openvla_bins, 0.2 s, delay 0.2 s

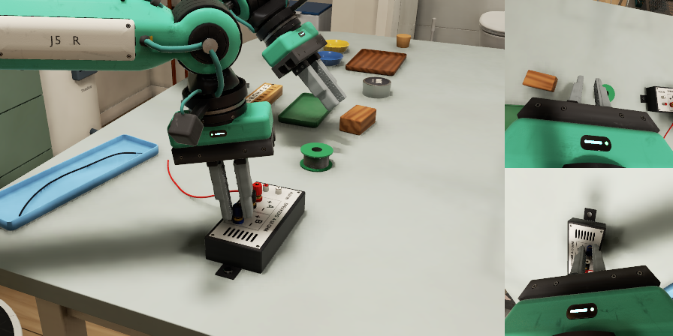R -18 46 712, 15 88 45, -98 10 15, 13. L 125 -108 932, 62 79 4, -47 40 -79, 22. Camera 421, 0 -89 -46

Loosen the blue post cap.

128 128 128 125 122 124 20 128 128 128 128 128 128 51
